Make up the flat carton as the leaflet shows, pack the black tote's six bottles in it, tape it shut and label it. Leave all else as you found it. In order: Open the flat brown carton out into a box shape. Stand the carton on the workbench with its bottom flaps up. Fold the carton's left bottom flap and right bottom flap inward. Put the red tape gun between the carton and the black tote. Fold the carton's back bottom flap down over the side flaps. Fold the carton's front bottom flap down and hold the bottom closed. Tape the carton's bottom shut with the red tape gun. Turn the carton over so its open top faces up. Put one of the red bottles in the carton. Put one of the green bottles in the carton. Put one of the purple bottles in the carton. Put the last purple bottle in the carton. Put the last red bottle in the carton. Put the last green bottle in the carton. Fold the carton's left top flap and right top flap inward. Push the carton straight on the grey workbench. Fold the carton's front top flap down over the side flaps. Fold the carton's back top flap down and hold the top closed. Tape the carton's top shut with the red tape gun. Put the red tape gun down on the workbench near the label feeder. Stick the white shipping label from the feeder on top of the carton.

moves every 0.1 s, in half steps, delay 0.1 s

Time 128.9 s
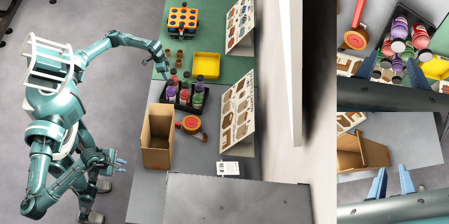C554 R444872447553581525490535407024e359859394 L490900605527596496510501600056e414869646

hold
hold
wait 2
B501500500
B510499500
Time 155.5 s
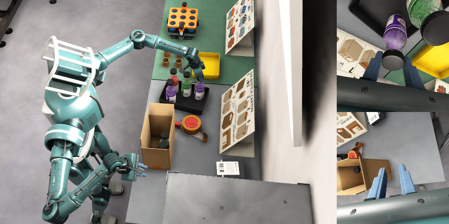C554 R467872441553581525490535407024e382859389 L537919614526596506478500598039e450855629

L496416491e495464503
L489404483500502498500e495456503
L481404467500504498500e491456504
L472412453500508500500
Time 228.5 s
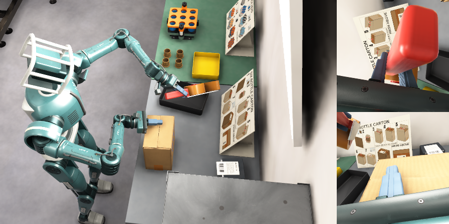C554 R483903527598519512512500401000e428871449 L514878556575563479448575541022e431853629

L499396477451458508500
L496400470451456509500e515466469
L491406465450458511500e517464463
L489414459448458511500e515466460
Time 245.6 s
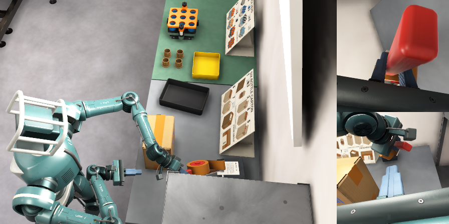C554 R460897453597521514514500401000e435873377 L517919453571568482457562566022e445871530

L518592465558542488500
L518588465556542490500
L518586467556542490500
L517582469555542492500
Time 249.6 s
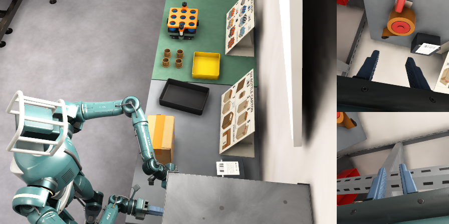C554 R489895402598518489518402497026e420848345 L513910442571570493509500600052e449854515

Re499508496
hold
R500500500
hold
B501504503
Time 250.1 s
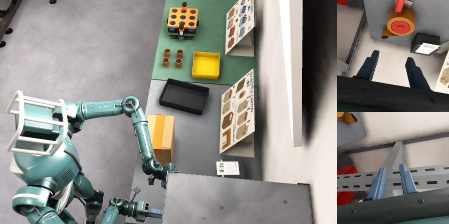C554 R490896401598517489517402498026e420849344 L513910442571570493509500600052e449854515

B504510509
B506516515
B509522521
B510527525
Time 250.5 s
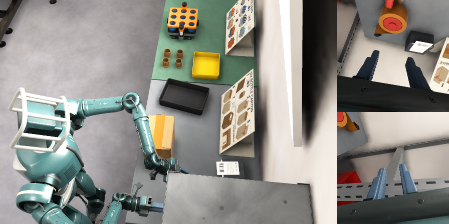C554 R495896413598517493517402499026e427849353 L516910455571570496505500600052e450854525

B512531529
B513533531
B513535533
B512534532
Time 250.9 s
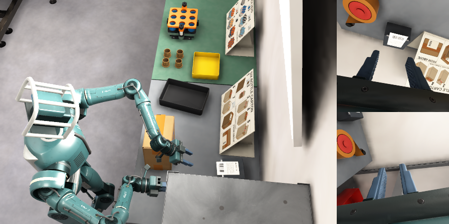C554 R505896440598518502518402501026e443849374 L522910484571570503496500600052e449854548

L498500500 B512532531
B512530529
B510527525
B508522520
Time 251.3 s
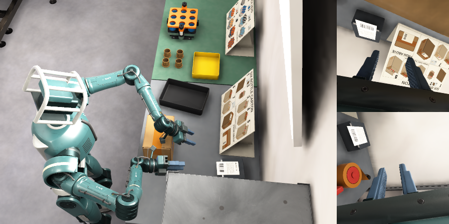C554 R511896466598518511517402502026e455849395 L524910511570570509487500599052e446854568

B506516515
B504509509
hold
hold
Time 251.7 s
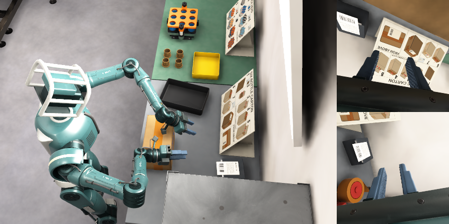C554 R513896476597518514517402503026e459849403 L525910521570570511484501599052e445854576

hold
hold
hold
R517520498e500526492
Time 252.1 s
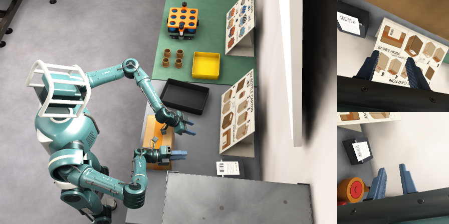C554 R513896475597518514517402503026e459849403 L525910521570570511484500599052e445854575

R532540495502498500500e500544492
R548560498504496499500
R556568506505496497500
R556576515500498498500
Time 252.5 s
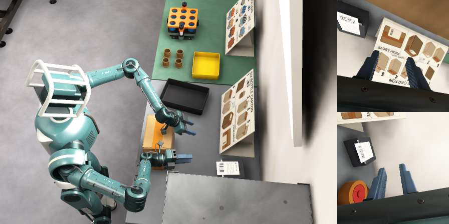C554 R523908475597516516516401501026e460859404 L525910521570570511484500599052e445854575

R551570520498500502500
R541558519498502502500e515528544
R528538514498502502500
R512520509498502502500
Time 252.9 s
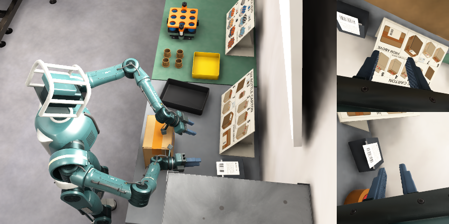C554 R532920479597517514517401502026e463866412 L525910521570570511484500599052e445854575

R503506503
hold
hold
R512522501
R528544504500498500500e497540512
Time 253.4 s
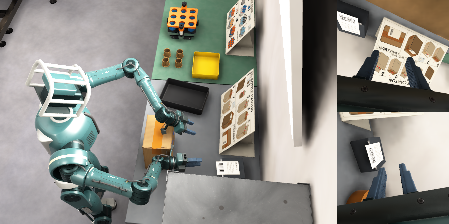C554 R532921479597517514517402502026e463868414 L525910521570570511484500599052e445854575

R540564505e495560521
R544574504500498500500
R542564505
R538544506500498500500
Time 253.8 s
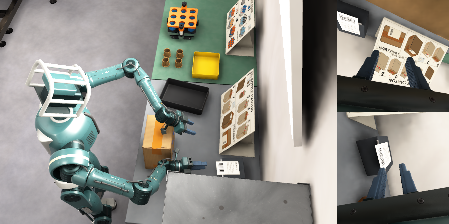C554 R541935480597517515517402503026e462880420 L525910521570570511484500599052e445854575

R536530506
R534524505
R536518506
R538514506
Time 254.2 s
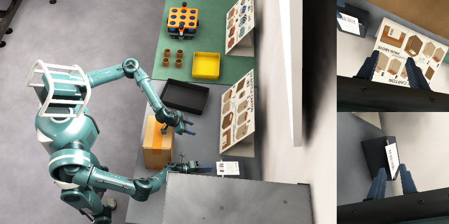C554 R549942481597517515517402503026e462885427 L525910521570570511484500599052e445854575

R538510506
R532508505
R518502504
R506500501
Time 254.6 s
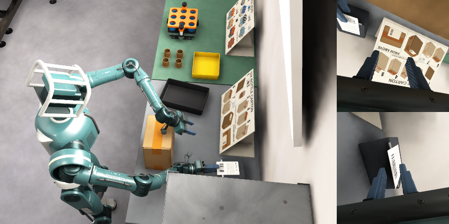C554 R557944483597518515517402503026e461888433 L525910521570570511484500599052e445854575

hold
R500500500500500500474
hold
hold
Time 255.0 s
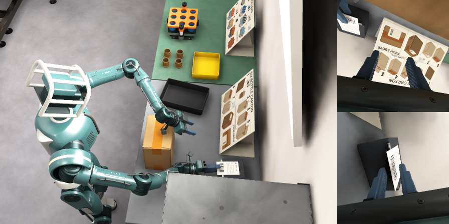C554 R557944483597518515517402503016e461888433 L525910521570570511484500599052e445854575

hold
hold
hold
hold
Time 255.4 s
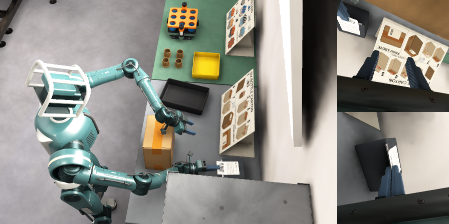C554 R557943483597516515516401502000e461888433 L524910521570570511484500599052e445854575

hold
R500496500e505486497
R500482500e508474490
R500470500
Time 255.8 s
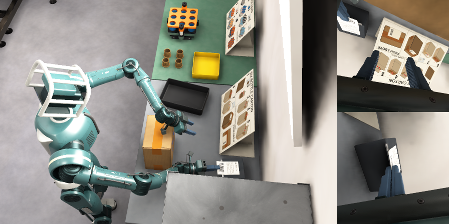C554 R557942483597517515517401502000e462886432 L525910521570570511484500599052e445854575

R498468500
R500460500
R500454498
R496448499
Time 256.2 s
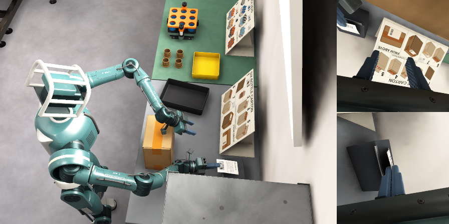C554 R557934483597518515517402503000e464880428 L525910521570570511484500599052e445854575

R490446500e508458475
R482440500e507452471
R473438500e505452470
R463432500
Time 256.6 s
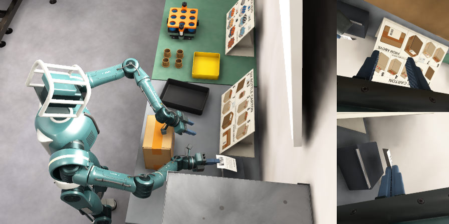C554 R554922482597518516517402503000e465870421 L525910521570570511484500599052e445854575

R459430501
R465442500
R477460501
R487478501
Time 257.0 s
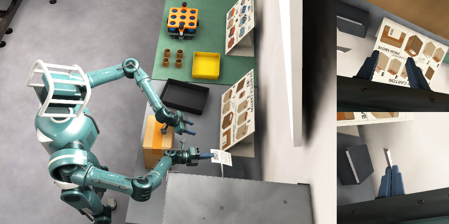C554 R546908483597518516517402503000e464862414 L525910521570570511484500599052e445854575

hold
hold
hold
hold
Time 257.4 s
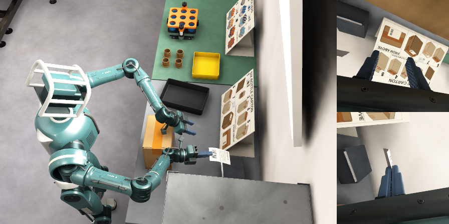C554 R544907483597517516517402503000e464861414 L525910521570570511484500599052e445854575

R488478510510488490500 L490482508487488501460
R471452520521474480500e488502462 L480462518473472502460
R453432526529460472500e480502444 L472446526462460504460
R440422532532450468500e475506439 L465440527456452506460
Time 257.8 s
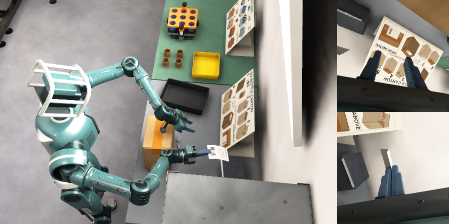C554 R540900486595505529507400494000e461862407 L522904523568573511471513595036e443852580

R422422530531442472500e468510433 L463442527454448506500
R409426529526436477500e464502432 L462450522456448506500
R396438524518432482500e464496441 L461458518456446506500
R388448522512430484500e467486447 L462464516457444507500e493496511
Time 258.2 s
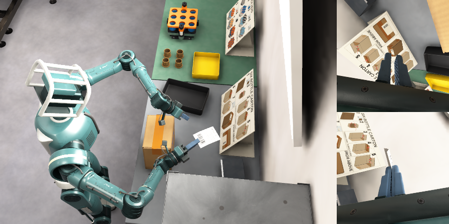C554 R522883492572478566495404474000e454862393 L513893529560579509437540566000e439850587

R383462519502428490500e470470459 L462470512457444507500e490502516
R375478517491428494500e478454470 L461476510457444507500e487504520
R372494521479430495500e484446482 L461482510459442509500
R377512528466436495500e490456492 L461486508461442510500
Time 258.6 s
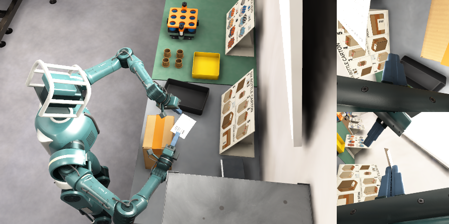C554 R496877496529477593502403475000e449854386 L505886531553585507416551520000e437850591

R391528539456446494500e503448513 L462490504463440508500
R409534551452458493500e518430539 L461494501463440508500
R437528552459474491500 L460498503465440511500
R466520544471486491500 L460498503467440511500
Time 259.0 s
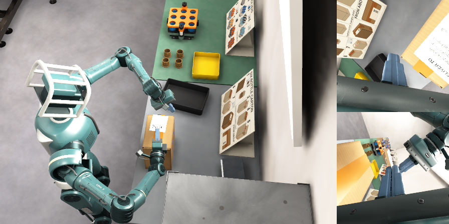C554 R474882505494508599502400508000e451841392 L496884532544590504416543467000e435852594

R485512523484494497500 L459500501469438509500
L459500499469436509500
L459498501471436510500
L460496503473436510500
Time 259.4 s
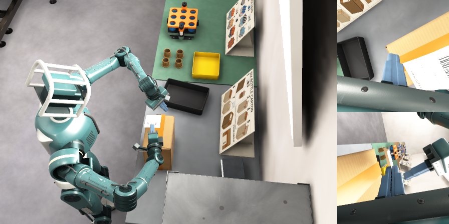C554 R471884509490518598498402518000e452838395 L487884532536593501440524423000e434855596

R500500502 L460494505473436510500e492502510
L462492506475438511500e489496514
L468490505484450509500e492492510
L479492503488464506500e492488508
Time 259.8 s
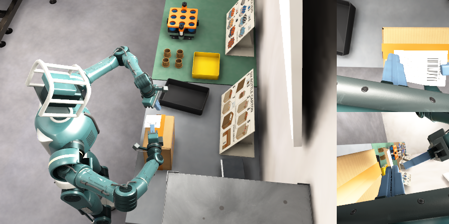C554 R471884509490518598499402518000e452838395 L478883533529596498481504402000e432854599

L489496502493482505500e495490505
hold
L500500500500500500500
hold
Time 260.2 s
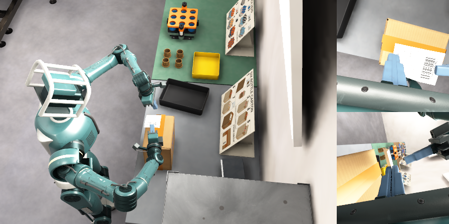C554 R471884509490518598499402518000e452838395 L476882534527596498493500400000e431853599

R500504500 L500504498
R500524500 L499522487
R500548498 L499540475
R499554496 L500546471
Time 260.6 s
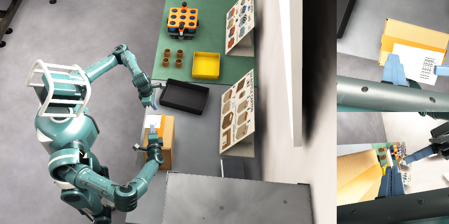C554 R471888509490518598498402518000e454841396 L476885532528596498493500400000e432855598

R499548496 L499542475
R499538494 L498536483
R499534494500500500514 L497532487
R499528494 L498530489
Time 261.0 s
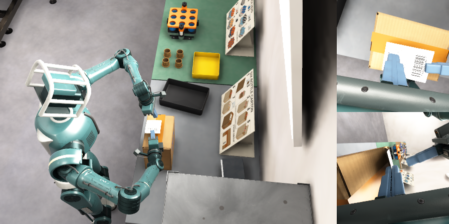C554 R471898508490517598499402517000e455848396 L476894527528596498493500400000e434859596

R499520494 L500524490
R499508496 L499518494
R500496498 L498514498
L500516500
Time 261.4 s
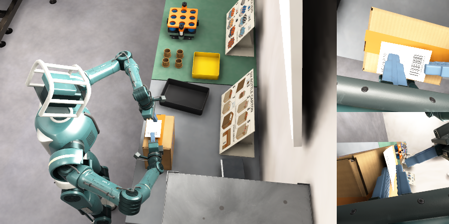C554 R471901508490517598499402517014e455849396 L476899525527596498492500400000e434862595

R500496498 L500520500
L500530498
R500498500 L500538500
L500532500
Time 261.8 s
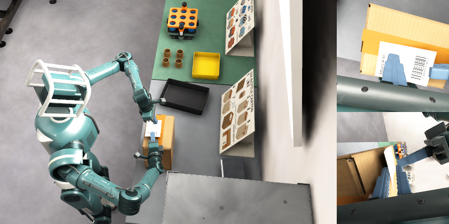C554 R471900507490517598499402517014e455848396 L476904525528596498492500400000e434865595

R498500498 L500522500
R499500485 L500518500
R500500471 L500518500
R500500463
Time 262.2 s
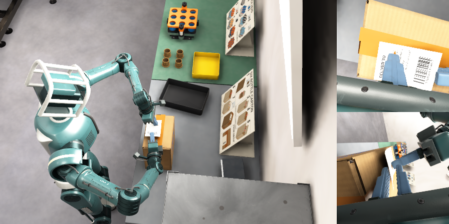C554 R471900505490517598498402517014e454847393 L476906525529596498493500400000e434866596

R498498463
R499494461500500500500
R500490455e469490462
R499480440e459482456
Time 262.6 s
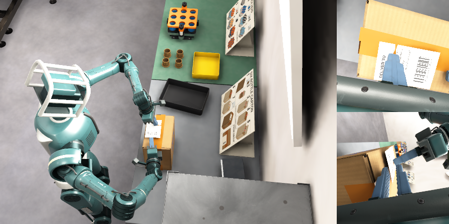C554 R470899496491518598498402517014e448845387 L476906525529596498493500400000e434866596

R496472425e447474451
R497472432e447482453
R497480450e454500459
R500490473 Le500498500
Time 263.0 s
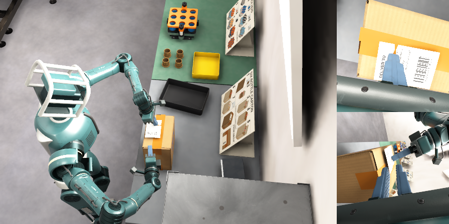C554 R469894482491518598498402517014e437842377 L476906525529596498493500400000e434866596

hold
hold
hold
hold
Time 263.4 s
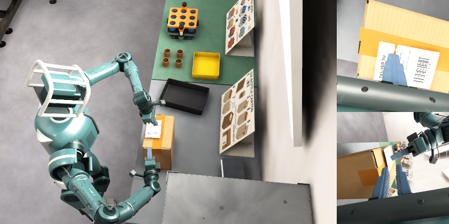C554 R469893480491518598498402517014e436842376 L476906525529596498493500400000e434865596

hold
R504500501
R504500499
R504500499
hold
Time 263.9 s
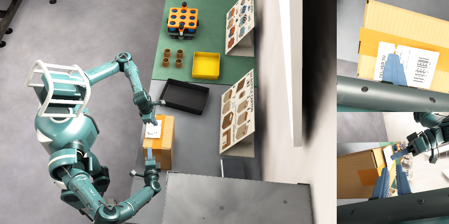C554 R469893480491518598498402518014e436842376 L476906525529596498493500400000e434865596

hold
L500498492
L500482482
L500480465
L496492456
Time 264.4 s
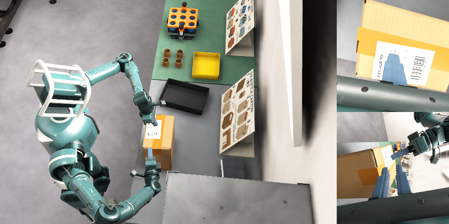C554 R470893480491518598498402518014e436842376 L476904523528596498493500400000e436863592

L497512467
L500526484
L500518492
L498502489
